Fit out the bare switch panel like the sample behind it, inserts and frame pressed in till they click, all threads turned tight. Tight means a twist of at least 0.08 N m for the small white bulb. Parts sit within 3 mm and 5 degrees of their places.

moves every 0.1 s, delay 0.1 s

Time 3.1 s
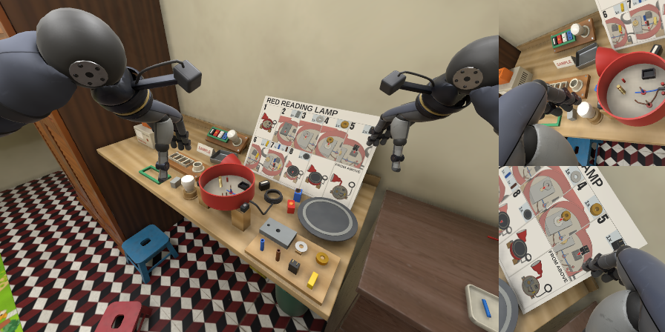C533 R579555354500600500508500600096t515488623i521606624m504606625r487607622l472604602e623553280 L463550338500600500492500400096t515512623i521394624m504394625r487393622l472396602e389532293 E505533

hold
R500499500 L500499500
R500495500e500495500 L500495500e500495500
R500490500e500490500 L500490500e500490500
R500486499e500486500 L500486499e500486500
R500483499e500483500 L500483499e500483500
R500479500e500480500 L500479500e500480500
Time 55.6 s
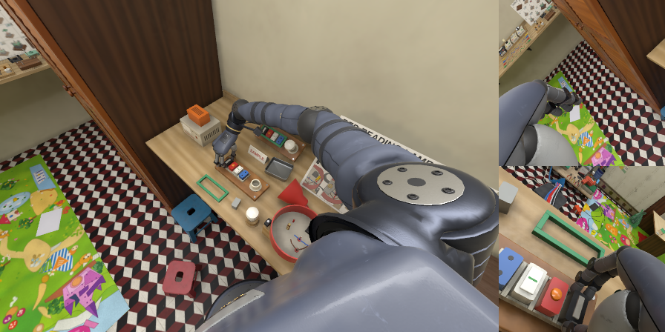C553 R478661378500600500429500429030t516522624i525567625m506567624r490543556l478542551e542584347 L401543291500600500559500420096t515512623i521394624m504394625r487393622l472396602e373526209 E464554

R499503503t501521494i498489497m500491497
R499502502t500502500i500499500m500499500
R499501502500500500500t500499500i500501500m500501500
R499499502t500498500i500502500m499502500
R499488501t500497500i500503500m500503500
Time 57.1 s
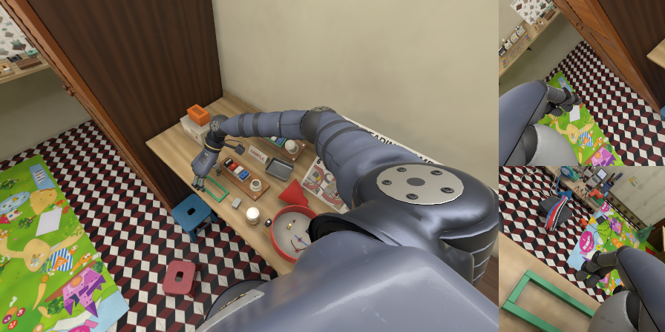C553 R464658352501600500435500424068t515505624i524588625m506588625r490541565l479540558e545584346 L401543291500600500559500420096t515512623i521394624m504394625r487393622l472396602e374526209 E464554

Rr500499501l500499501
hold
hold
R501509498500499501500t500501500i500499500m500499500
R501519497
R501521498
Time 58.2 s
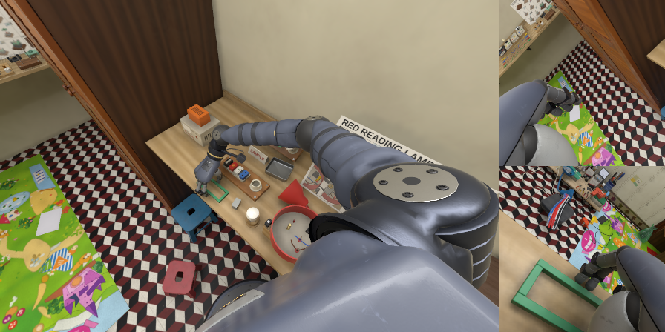C553 R464669352500600500435500424056t515511624i524582625m506581625r490540566l478539559e542589343 L401543291500600500559500420096t515512623i521394624m504394625r487393622l472396602e374526209 E464554

Rt500504500i500495500m500496500
Rt500499500i500495500m500501500
Rt500505500i499498500m500499500
Rt501514499i499495499m500495499r500500498l501500498
Rt501522497i499492499m500491498r500500497
Ri499490499m500491498r500500497l501501497
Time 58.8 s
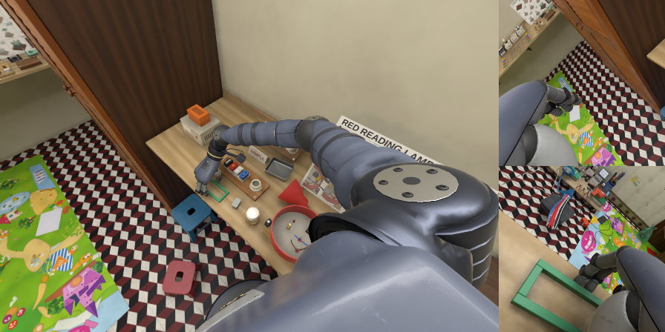C553 R464669352500600500435500424052t515512624i524579625m506579625r490540565l479539558e542589343 L401543291500600500559500420096t515512623i521394624m504394625r487393622l472396602e374526209 E464554

R500499500t501521497i499489499m500489498r500500497
R501490501r500500497l501500498
R504478503499500501500t502521497r500500497l500500498
R510466507498501503500r500500497l500500498
R518460512498501504500
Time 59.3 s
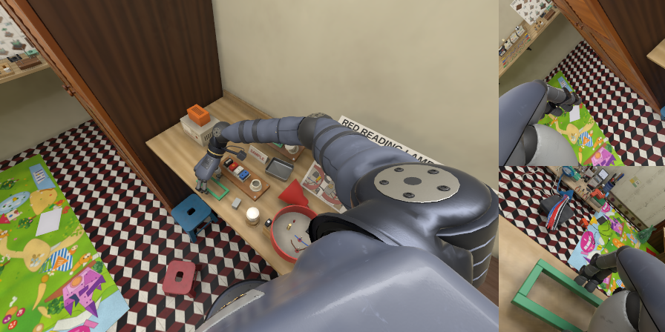C553 R465662353499600499435498424051t515513624i524579625m507579625r490540560l479540554e548585345 L401544291500600500559500420096t515512623i521394624m504394625r487393622l472396602e374526208 E464554

R529465521498501505500r500501497l500501498
R538477528497502505500
R541491531497502504500
R539503529498501504500r499501499l500501499
R527513520499501503500
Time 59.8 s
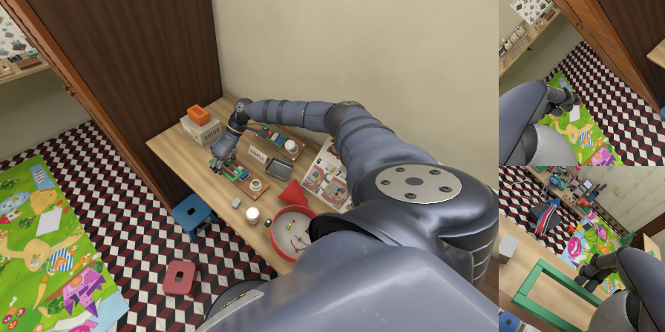C553 R483649366490599495433490426051t515513624i524579625m507579625r490541557l479541552e562580345 L401543291500600500559500420096t515512623i521394624m504394625r487393622l472396602e374526209 E464554

R513517510
R504512503499500500500r500502499
hold
hold
R501500500
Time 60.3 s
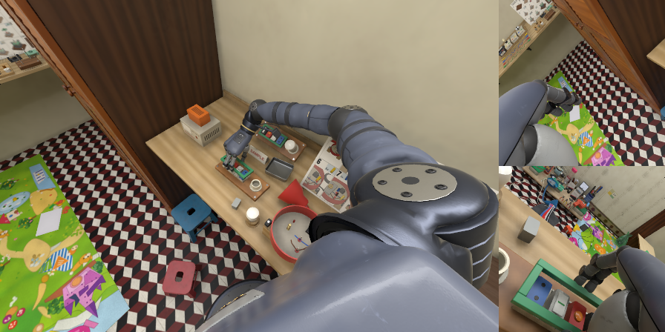C553 R488655370487599494433487427051t515513624i524579625m507579625r490543556l478542551e562582344 L401544291500600500559500420096t515512623i521394624m504394625r487393622l472396602e374526208 E464554

hold
R500502500
R499504499
R499505499
R500505500500500501500
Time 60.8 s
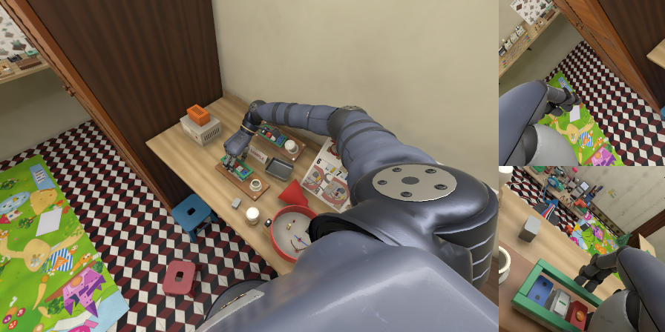C553 R488656370488599494433487427051t515513624i524579625m507579625r490543556l478542551e561583344 L401544291500600500559500420096t515512623i521394624m504394625r487393622l472396602e374526209 E464554

R498504500
R496502500500500500500
R495502500502500497500
R496503499503500493500
R497504498503500492500
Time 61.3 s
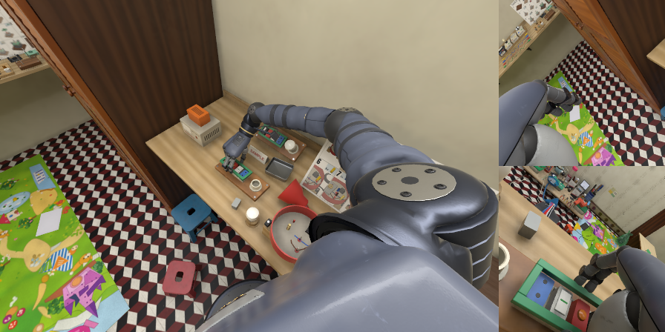C553 R487658370489599495433489427051t515513624i524579625m507579625r490543556l478542551e559583344 L401543291500600500559500420096t515512623i521394624m504394625r487393622l472396602e374526208 E464554

R499505499503500495500
R500506499502500497500
R500505499501500497500
hold
hold
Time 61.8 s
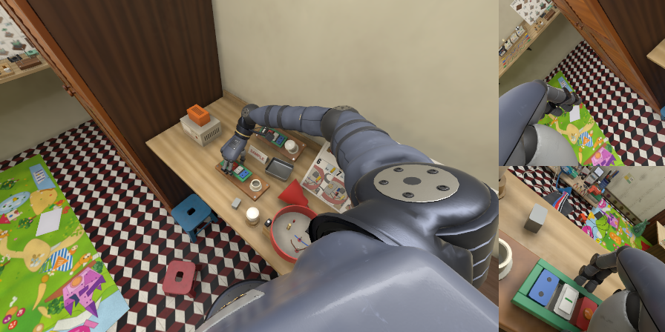C553 R487661370499600499432499426051t515513624i524579625m507578625r490543556l478542551e557583345 L401543291500600500559500420096t515512623i521394624m504394625r487393622l472396602e374526209 E464554

R500500500t500521497i500490499m499491498
Rt500510499i500495499m500496499
Rt500499500i499500500m501500500
Rt500498500i499502500m500501500
Rt500498500i500503500m500503500
Rt500497500i500504500m500504500
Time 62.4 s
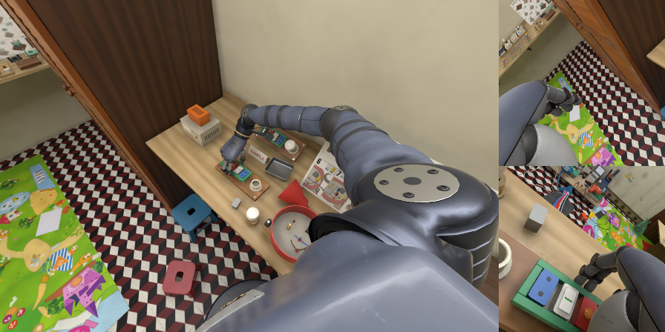C553 R487661370499600499432499426055t515510624i523580625m507580625r490543556l478542551e557583345 L401544291500600500559500420096t515512623i521394624m504394625r487393622l472396602e374526209 E464554

hold
Rt500499500i500502500m500502500r500499502l500499501
Rr500500504l500500503
R501497500t500501500r500499503l500499504
R501491500i500499500m499499500r500498507l501498507
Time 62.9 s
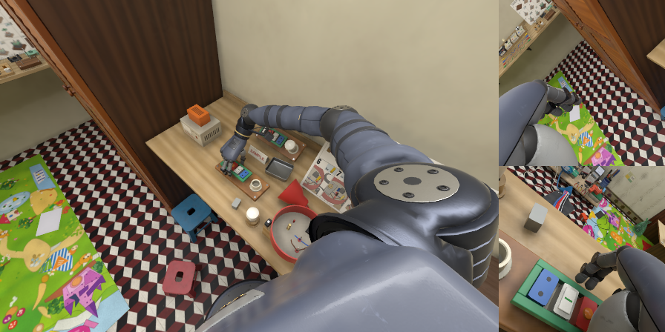C553 R487661370499600499432499426061t515508624i524584625m507584625r490543559l478541553e557582345 L401544291500600500559500420096t515512623i521394624m504394625r487393622l472396602e374526209 E464554

R501490501t500509500i500495500m499495500r500498507
R501494501t500510500m500495500
Rt500504500i500495500m500495500
R500500500t500504500i500495500m500495500
R500502500t500500499i500499500m500499500
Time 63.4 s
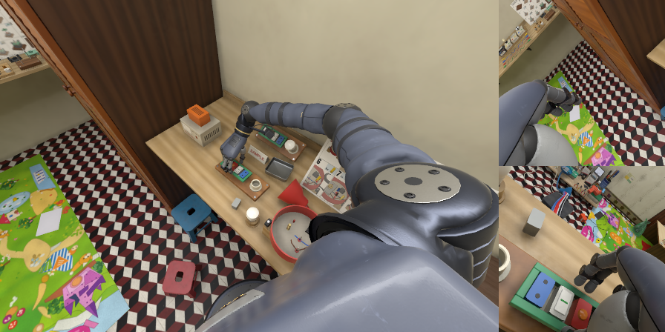C553 R487658370499600499432499426047t515516625i524578625m506578625r490540566l479539559e558581345 L401543291500600500559500420096t515512623i521394624m504394625r487393622l472396602e374526209 E464554

Rt500507499i500497499m500497499r500500499l500500499
R500504500t500502500i500498500m500498500r500499500l501500500
R500508500t500506500i500496500m500496500r500500499
R501511500t500499500i500501500m500501500r500500501l500500501
R501516500t500505500i500499500m500499501r500500499l500500499
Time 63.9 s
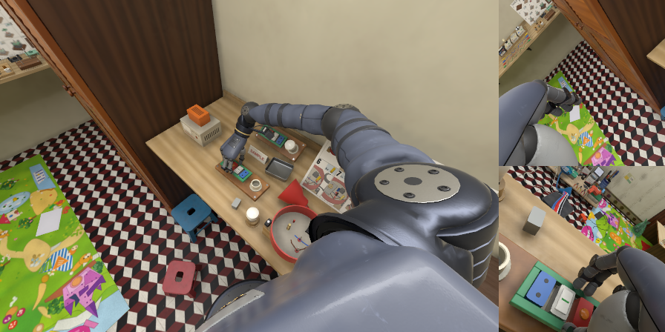C553 R487659370498600499432498426039t516520624i524574625m506574624r490540566l479539559e557582346 L401543291500600500559500420096t515512623i521394624m504394625r487393622l472396602e374526209 E464554

R501517500t500509499i500497500m500497500r500500497l500500497
Rt500513498i499495500m500495500r500500498l501500498
R502510501t500511498i499497499m500497500r500500499
R502500500t500504500i499500500m500500501r500500501l500500501
R501495500t500497500i500502500m500505501r500500502l500500502
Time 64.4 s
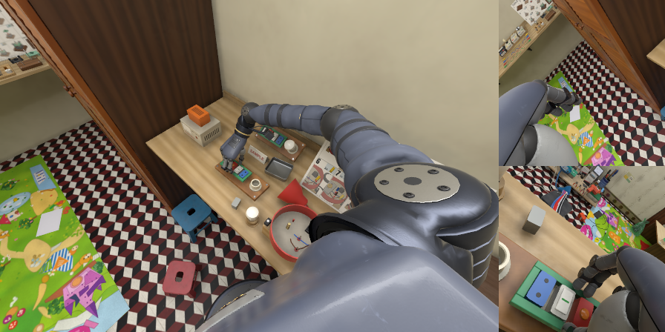C553 R487659371498600500432499426037t515521624i523575625m507572624r490540564l479539557e557582346 L401544291500600500559500420096t515512623i521394624m504394625r487393622l472396602e373526209 E464554

Rt500494500i501503500m500506501
hold
Rr500500501
Rt500501500m500500501
Rt500503500i500499500m500499500
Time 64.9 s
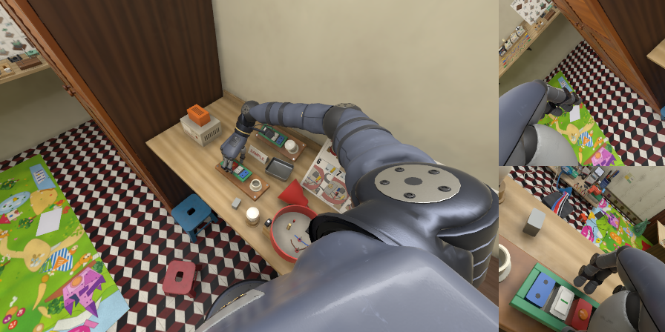C553 R487657370499600499432499426047t515516624i524578625m507578625r490540566l479539559e558581346 L401543291500600500559500420096t515512623i521394624m504394625r487393622l472396602e374526209 E464554

R500502500t501510499i499496500m500496499r500500498l500500499
R500502500t500502500i500499500m500498499r500501500l500500501
R500503500t500508499i499496500m500495499r500501498l500500499
R500504499t499497501i500501500m500501501r500500501l500500501
R500505500t500505500i500497500m500498500r500499500l500500499
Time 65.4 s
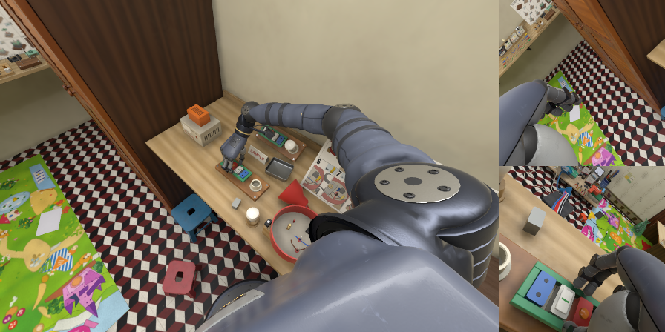C553 R487658370499600499432499426037t515522624i523575625m507573624r490541565l479539559e558582345 L401543291500600500559500420096t515512623i521394624m504394625r487393622l472396602e374526209 E464554

R500508500t500497501i500499500m500501501r500500501l500500501
R501510500t499496501
R501513499t499495501
R501515500
R502517500t498496501m500502501
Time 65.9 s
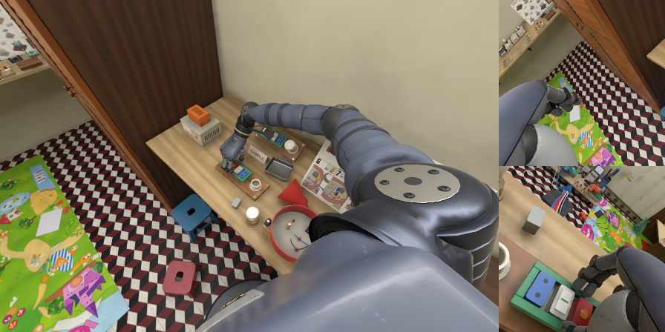C553 R486659371499600500432499427038t516521624i523574625m507572625r490540566l478539560e557582346 L401543291500600500559500420096t515512623i521394624m504394625r487393622l472396602e373526210 E464554

R502519500t498496501
R502521500m499503501
R502524501t497495501m499504501
R499503504499500500500
Rt496495501
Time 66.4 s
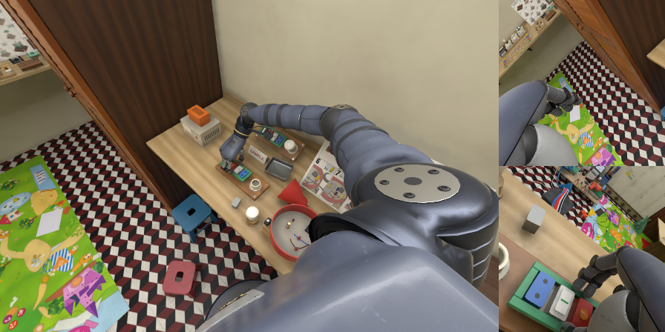C553 R486659372500600502432501427038t516520624i523574625m506572624r490540566l478539560e556582348 L401543291500600501559500420096t515512623i521394624m504394625r487393622l472396602e373526210 E464554

Rt498499500m500504501
Rt501503499m500501501
R502502499m500501502
Rt501502500i501500500
R501498499500499499500t501493500i500508500m501511501
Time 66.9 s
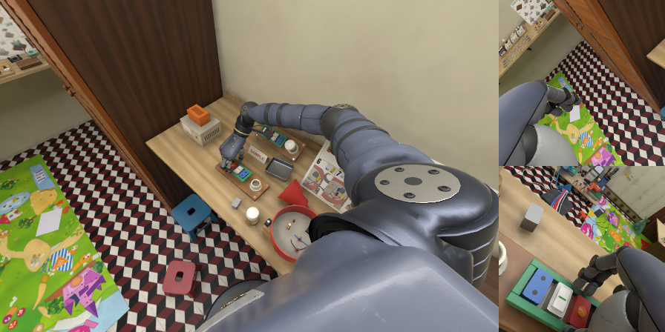C553 R486659371499600500432499427040t515519624i523574625m506574625r490540566l478539560e557582346 L401543291500600500559500420096t515512623i521394624m504394625r487393622l472396602e374526209 E464554

R502488497500497499500i500508500m501513501
R503481493500490500500t500494500
R504482488500478500500m500500499
R505488483500469500500
R505492482500465500500
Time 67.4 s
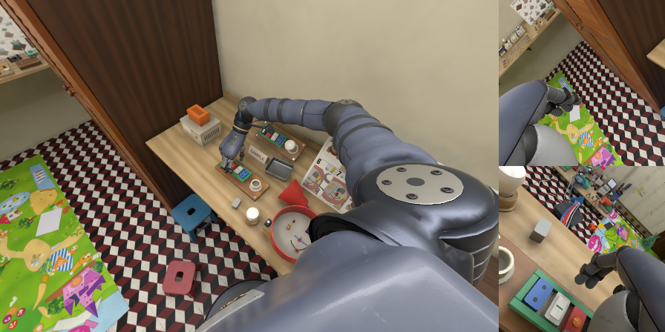C553 R487652367499600500451500413057t515511624i524582625m507585625r490540566l478539560e556578347 L401543291500600500559500420096t515512623i521394624m504394625r487393622l472396602e373526209 E464554

R507496481500464499500m500498500
R507497480499464499500
R507497479499465499500
R506496479500465499500
R507497479500464499500
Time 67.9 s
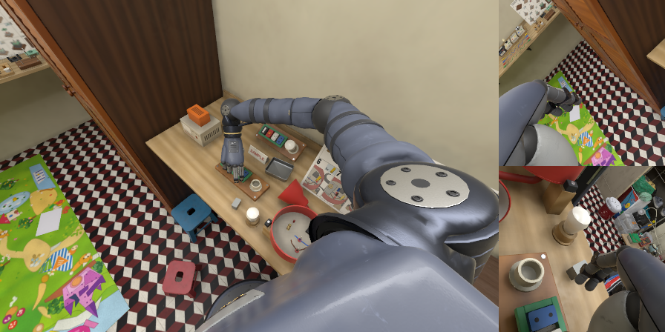C553 R491650355499600500517500401056t515511624i524582625m507582625r490540566l478539560e550577348 L401543291500600500559500420096t515512623i521394624m504394625r487393622l472396602e374526208 E464554

R507497479500464500500
R507497480500465500500
R507498480500465499500
R507498479500465499500e491491503
R507497479500465499500e490484505
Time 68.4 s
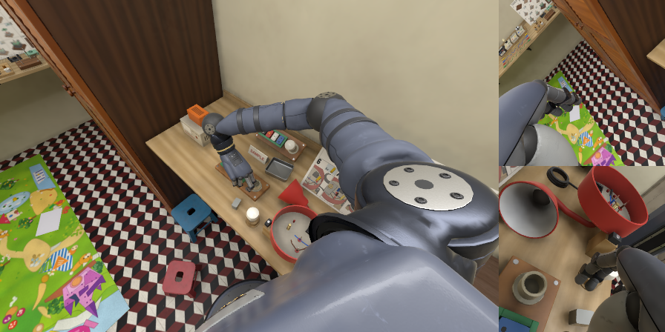C553 R495648344500600500576500435056t515511624i524582625m507582625r490540566l478539560e546575349 L401543291500600500559500420096t515512623i521394624m504394625r487393622l472396602e374526209 E464554

R506497479499465499500e488481506
R507497479499465500500e489483505
R507497480500465500500e488483504 L500500500
R507497479500465500500e487485503
R507497479500465499500
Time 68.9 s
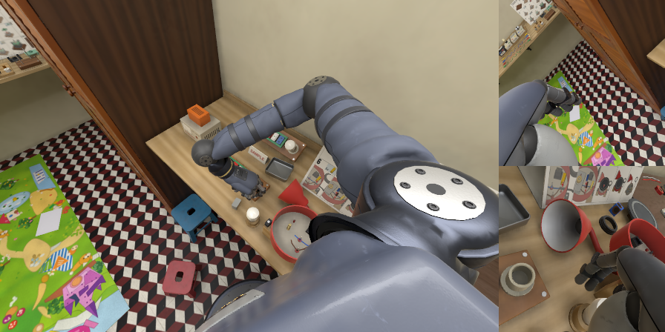C553 R499647333500600500600500497056t515511624i524582625m507582625r490540566l478539560e540565352 L401544291500600500559500420096t515512623i521394624m504394625r487393622l472396602e374526208 E464554

R507498479500465499500
R507498480500465500500
R507497480500466500500
R506497482500470500500
R505498486500477500500
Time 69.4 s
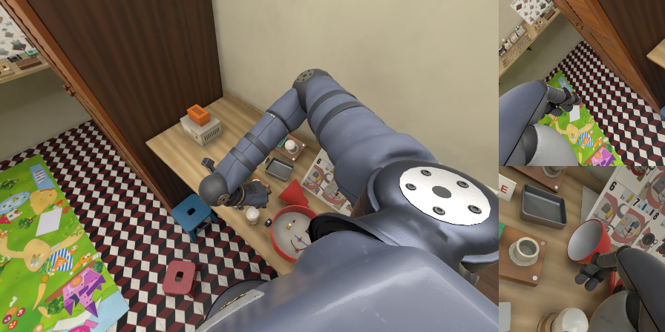C553 R503645322500600500580500559056t515511624i524582625m507582625r490540566l478539560e535564352 L401544291500600500559500420096t515512623i521394624m504394625r487393622l472396602e374526209 E464554

R503499491500485500500
hold
hold
R500500501500500499500
hold
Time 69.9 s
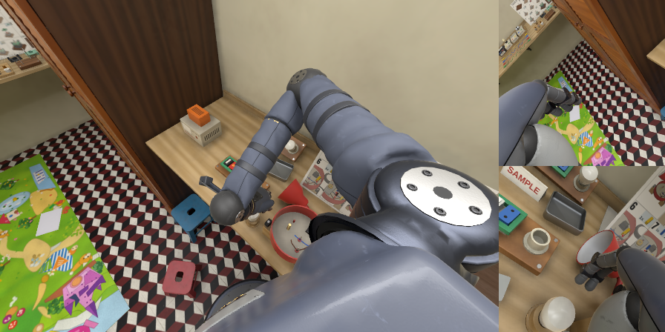C553 R504645318500600500568500573056t515511624i524582625m507582625r490540566l478539560e533563351 L401544291500600500559500420096t515512623i521394624m504394625r487393622l472396602e374526209 E464554

hold
R500510500t500503500i500499500m500499500
R500519500499501501500t501508500i500496500m500497500r500500498l501500498
R500521500t500503500i500498500m500499500r499500500l501500500
R500519500t500503500i500497500m500497500r500500501
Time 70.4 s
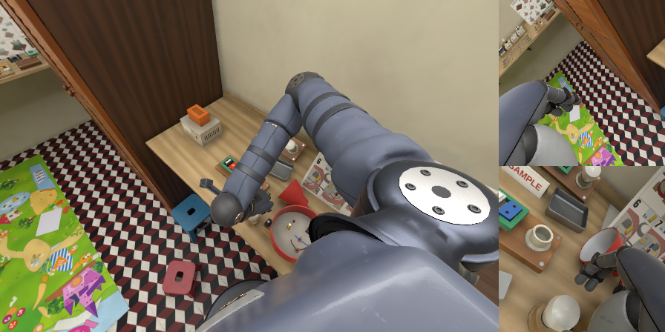C553 R504650319500600500568500573049t515516624i524580625m507580625r490540565l479539559e533567351 L401544291500600500559500420096t515512623i521394624m504394625r487393622l472396602e374526209 E464554

R500514500t500504500i500495500m500495500l500500501
R500509499
R499505500t500504500i500495500m500495500
Rt500499500i500499500m500495500
Ri500501500m500499500
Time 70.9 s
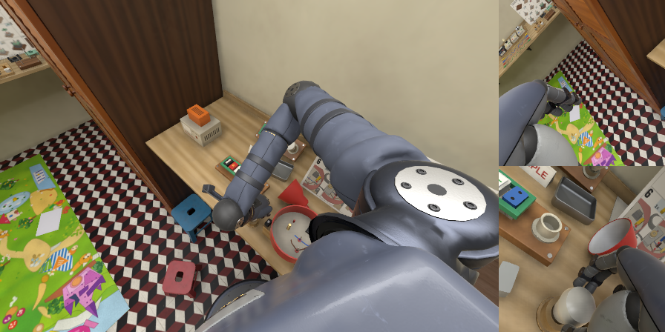C553 R504656319500600500568500573041t515519625i524574625m507574625r490540566l479539560e532570350 L401544291500600500559500420096t515512623i521394624m504394625r487393622l472396602e374526209 E464554

R501500500t500506499i500498500m500499500r500500499l500500499
Rt501513498i500495499m500497499r500500497l500500497
Rt501516497i499493499m500495498l501500497
Rm499494498r500500497
Ri499492499m499493498r500500497l501501497
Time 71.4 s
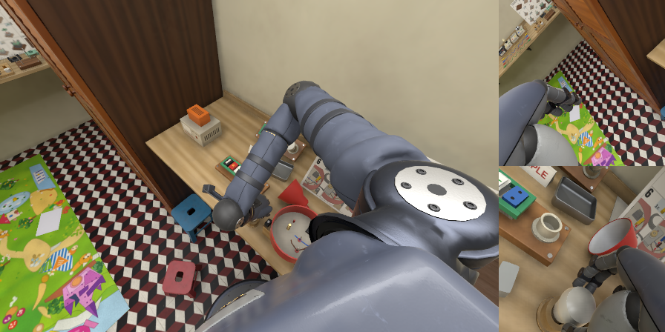C553 R504656319500600500568500573039t515520624i524574625m507574625r490540564l479539557e532570350 L401544291500600500559500420096t515512623i521394624m504394625r487393622l472396602e374526209 E464554

R500498500
R500487502r500500497l500500498
R501474509500497500500r500500497l500500498
R503470527500486500500
R505473546500475500500r499501497l500501498
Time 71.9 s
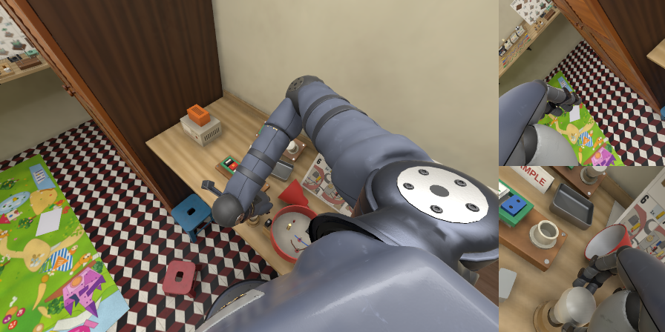C553 R504648322500600500565500576038t515520624i524574625m506573625r491540559l479540553e538561352 L401544291500600500559500420096t515512623i521394624m504394625r487393622l472396602e374526209 E464554

R506481557500469500500e558462503
R507491558500468500500e569482494
R507502546500475500500r500501499l500501499e559499490
R504509530501483500500e535508491
R501508514501491500500e515507495
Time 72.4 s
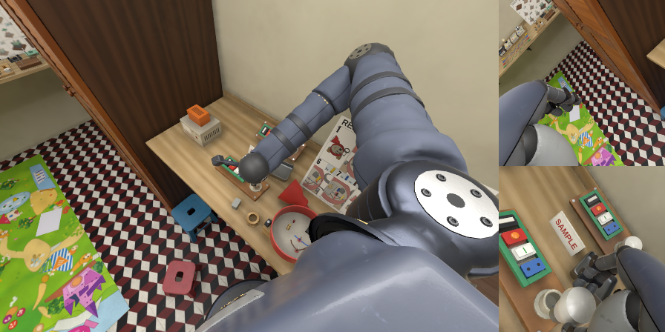C553 R507643349500600499520501598038t515520624i524574625m506574625r490542557l478541551e565552350 L401544291500600500559500420096t515512623i521394624m504394625r487393622l472396602e373526208 E464554

Rr500502499
hold
R500500500
hold
R500502500500500501500t500515497
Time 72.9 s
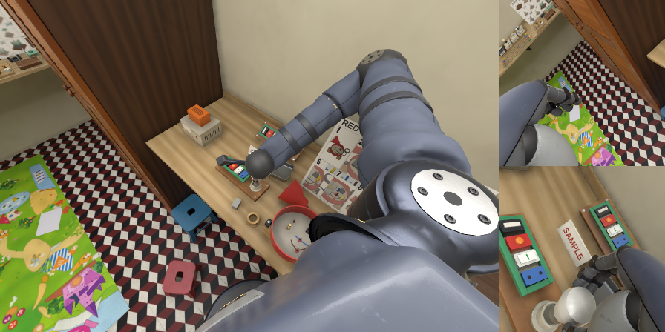C553 R507645351500600500515500599038t515520624i524574625m506573625r490543556l478542551e567553350 L401544291500600500559500420096t515512623i521394624m504394625r487393622l472396602e374526209 E464554

R499505499e502507499
R499507499501500501500e503512498
R500508500e503511498
R500508500
R500508499
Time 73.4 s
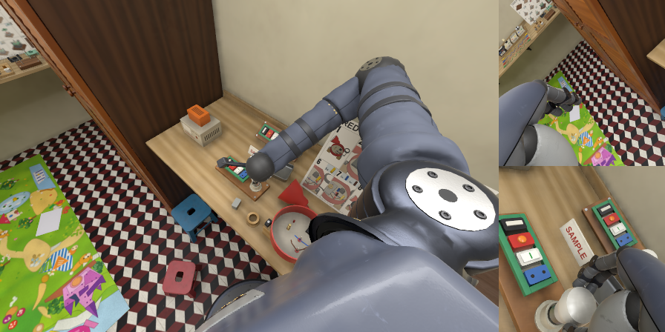C553 R507648351499600500515500599038t514520624i524574625m506574625r490543556l478542551e568558349 L401544291500600500559500420096t515512623i521394624m504394625r487393622l472396602e374526208 E464554

R500505500
R500502500500502500500
R500501499500513500500
R500501500500527500500
R500502500499542500500e471512505
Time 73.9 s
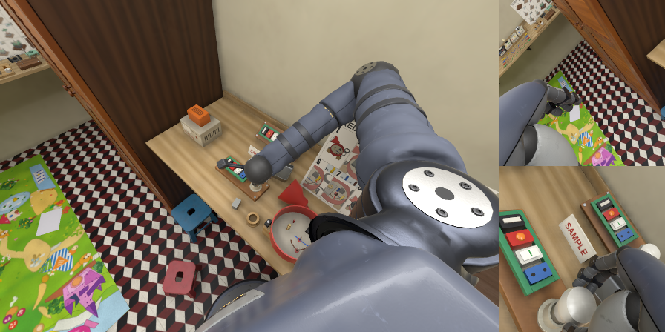C553 R507650351498600501528500596038t514521624i524574625m506574625r490543556l478542551e563561350 L401544291500600500559500420096t515512623i521394624m504394625r487393622l472396602e373526209 E464554

R500501500499553500500e467510505
R500501500500558499500
R500501500500559499500
R500501500499559500500t503515497i499491498m501492498
R500501500499559500500
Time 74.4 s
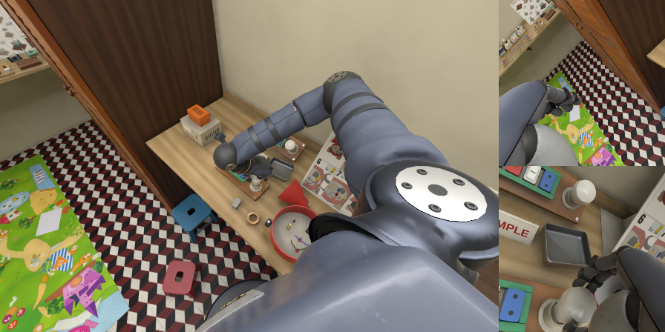C553 R507649351499600501593500537038t514521624i524574625m506574625r490543556l478542551e553566351 L401544291500600500559500420096t515512623i521394624m504394625r487393622l472396602e374526209 E464554

R500501500500559500500
R500501501500558500500
R500501501500558500500e513504497
R501501501500559500500
R501501501500559500500
